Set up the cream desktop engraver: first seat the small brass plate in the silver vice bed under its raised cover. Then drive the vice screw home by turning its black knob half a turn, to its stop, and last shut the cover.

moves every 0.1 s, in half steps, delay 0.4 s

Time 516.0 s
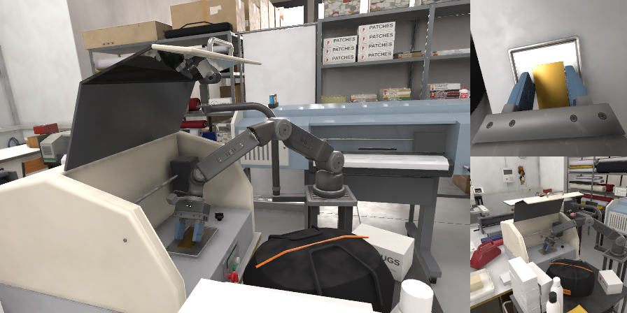C515 R456614439483584448405501532055

hold
R500492500
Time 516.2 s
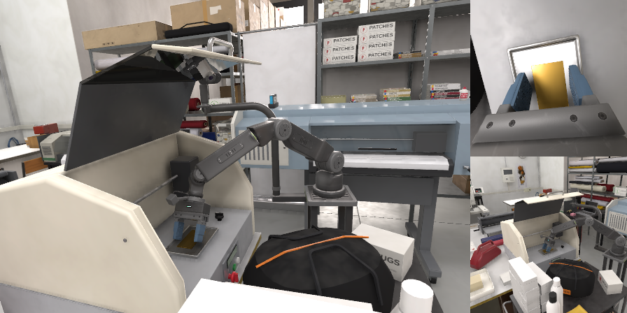C515 R456614439483584448405501532058

R503480504503502499496
R513470527515510492500
R526470554529518483494
R534478569535522480500
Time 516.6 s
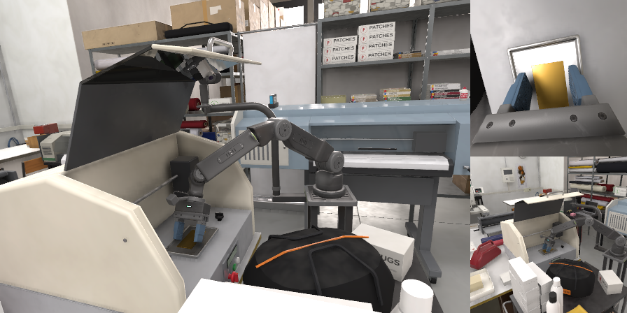C515 R456614439483584448405501532058

R537488576537524476494
R539494577537526476500
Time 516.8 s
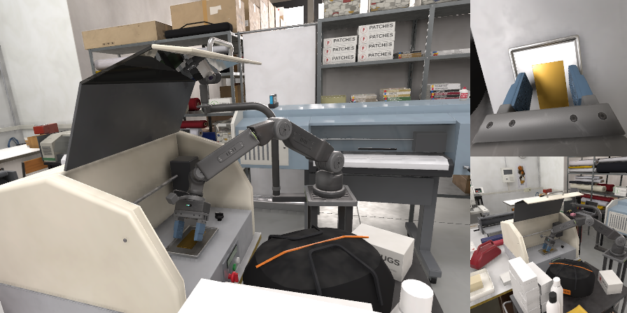C515 R456612440483585450406501533058

R538494578538526479500
R539496577538526479500
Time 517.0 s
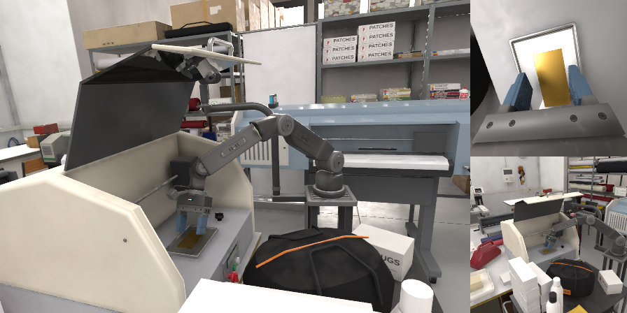C515 R460608448487593465410503542052

R541500578537526476500
R544512575537528476500
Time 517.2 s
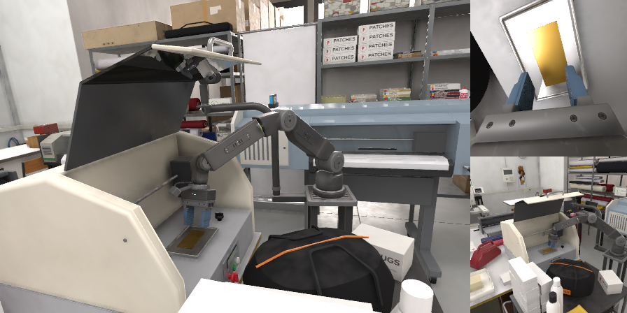C515 R463608454491596475413505549050

R545524569533526479500
R532532543521516486500
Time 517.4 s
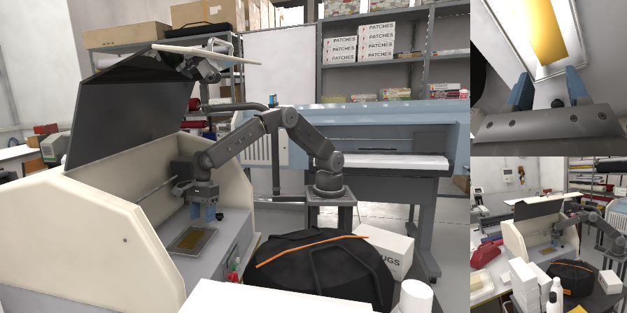C515 R467607462497599489418504557050

R511534517
R501532503
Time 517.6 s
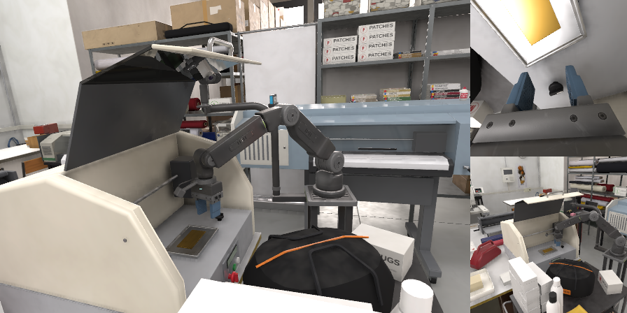C515 R472607470505600502425502566050

R500524500
R500516500
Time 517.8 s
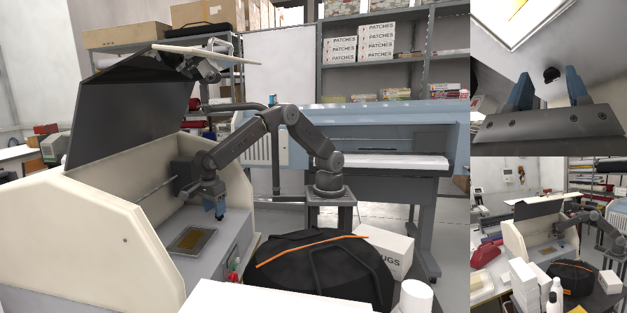C515 R477610477512598512431500572050

R500512500
hold
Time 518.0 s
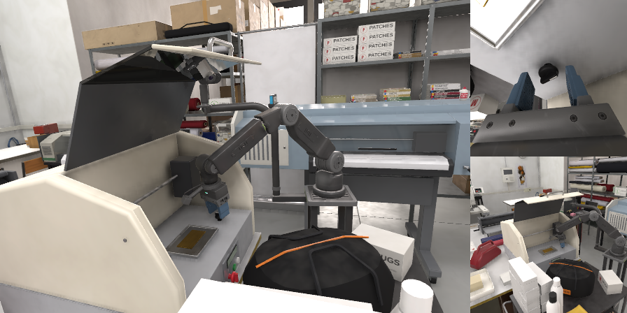C515 R477614478514598514431500573050

hold
hold
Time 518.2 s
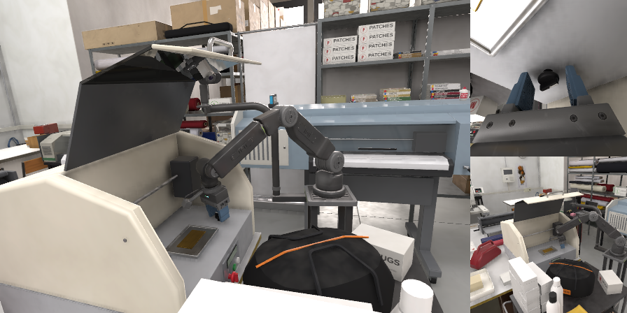C515 R477616478514598513431500573050

R498500499500500500460
R498500499500500500460
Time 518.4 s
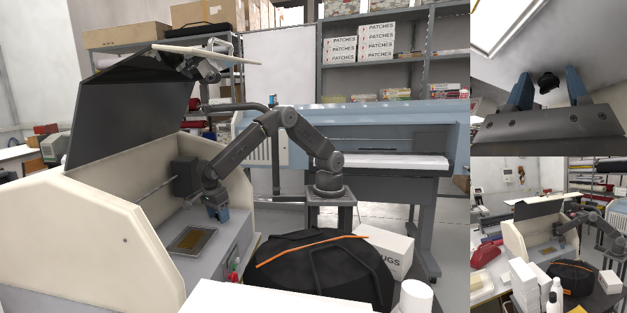C515 R477617478514598513431500573050

R500500500500500500460
R500500500500500500460
R500500500500500500462
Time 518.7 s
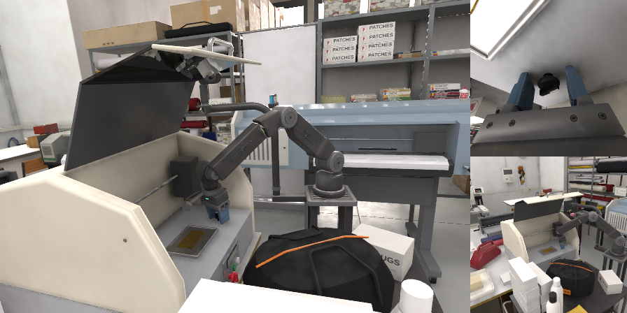C515 R477617478514598513431500573050

R500500500
hold
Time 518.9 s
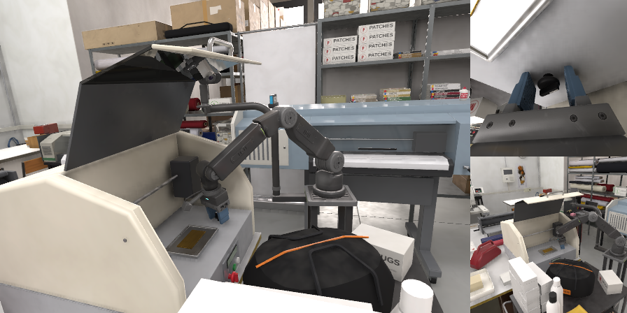C515 R477617478514598513431500573038

hold
R500498500500508500500
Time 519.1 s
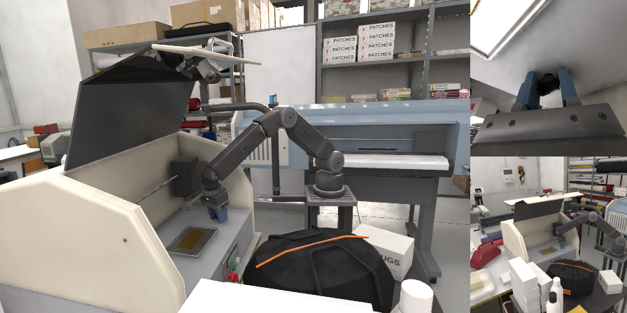C515 R477617478514598513431500573031

R501498498498522499500
R501498498497538501500
R501498498497552501500
R501498498497560501500
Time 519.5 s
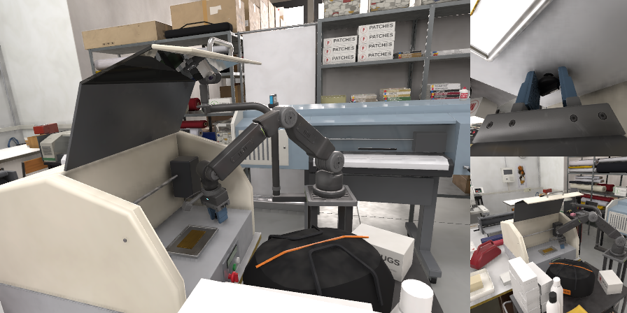C515 R477617478514598513432500573031

R502498496496562503500
R502498496496560503500
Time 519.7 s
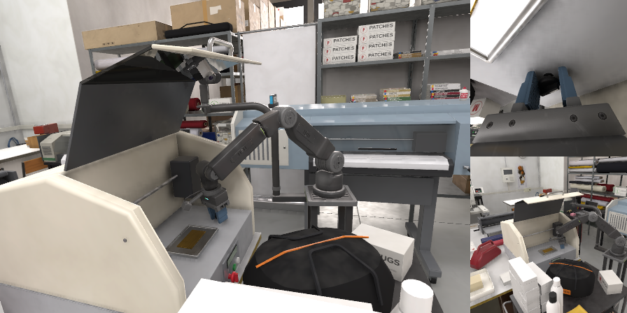C515 R477617478515598511442500581031

R502498496498560504500
R502498496498562504500
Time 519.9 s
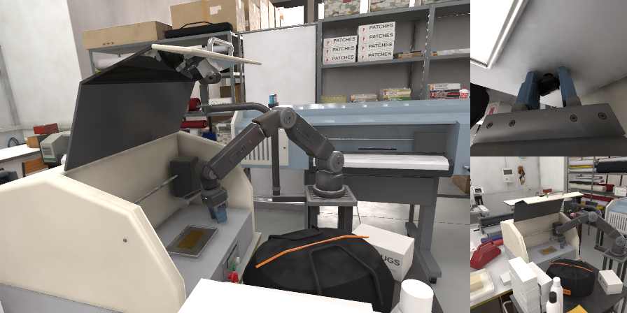C515 R477617478517598509455500590031

R502498496498562504500
R502498496498560504500
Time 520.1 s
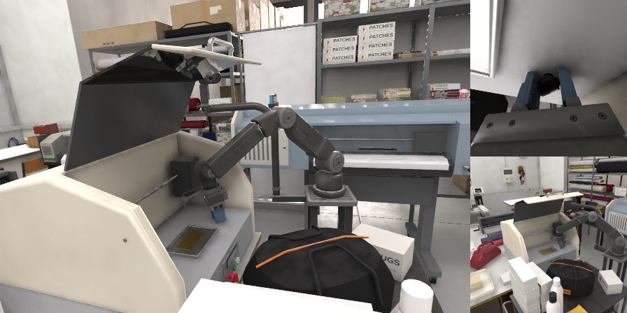C515 R477617478518598505476499597031

R502498496498560504500
R503498495498562504500
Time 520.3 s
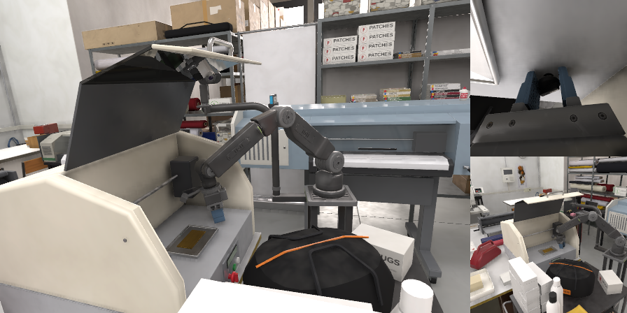C515 R477617478518598501498499600031

R503498495498562504500
R503498495500560504500
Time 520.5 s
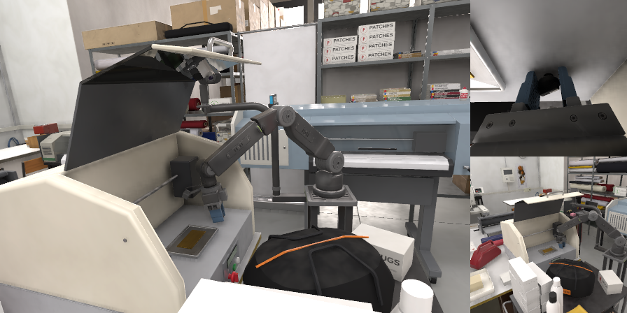C515 R477617478517599497520499598031

R501498494500560504500
R501498494500562504500
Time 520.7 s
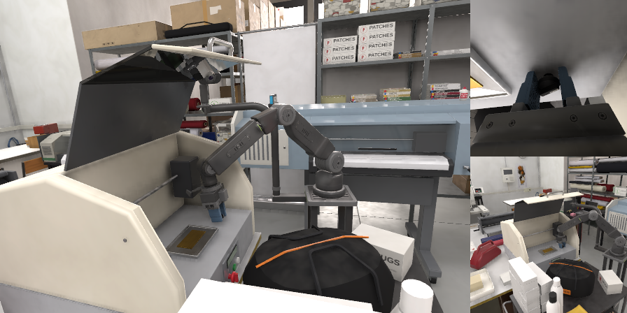C515 R477617478516599494541499591031

R501498494498562504500
R501498494501560503500
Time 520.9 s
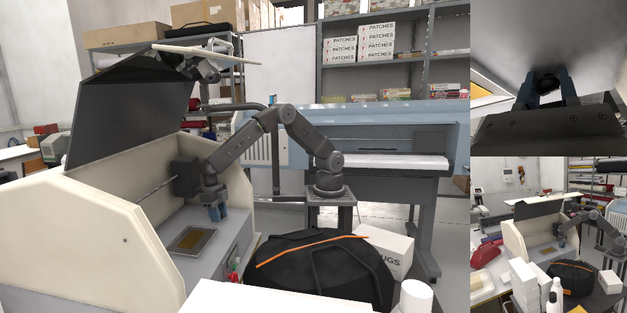C515 R477617478513599491560499580031

R501498494501560503500
R501498494501562503500
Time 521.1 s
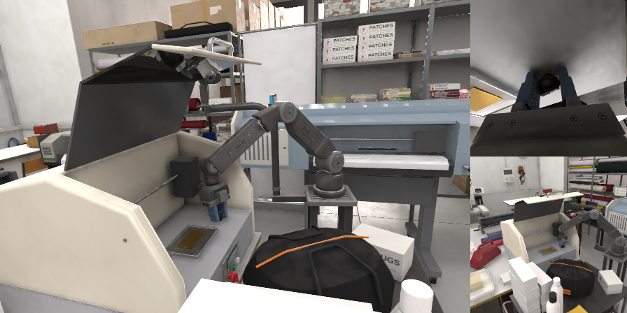C515 R477617478511599489576499565031

R500498496501562503500
R498498495503560504500
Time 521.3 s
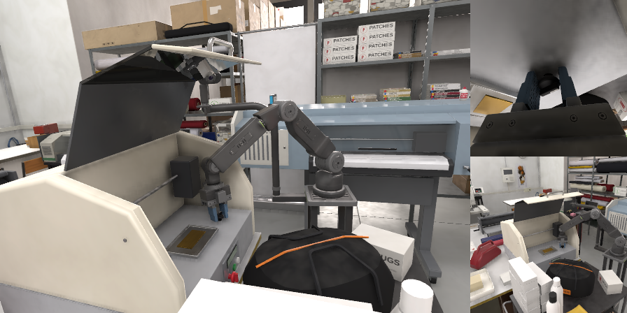C515 R477617478508599488588499547031

R498498495504560502500
R498498495504560502500
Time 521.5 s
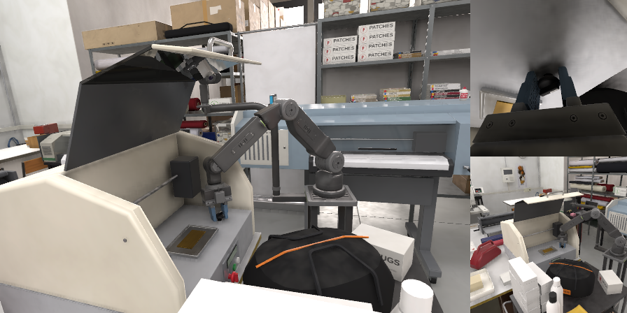C515 R477617478505599487596499527031

R498498495502562501500
R498498495502562501500
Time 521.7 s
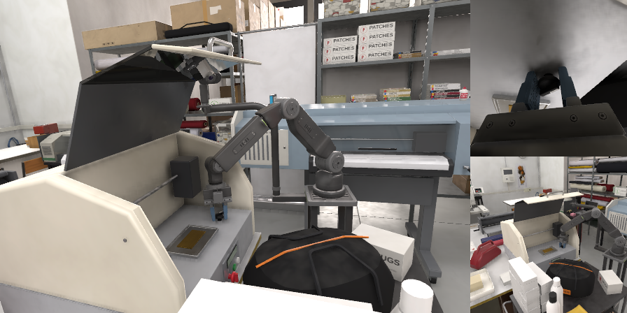C515 R477617478502599486600499505031

R498498495502560501500
R498498495502552501500
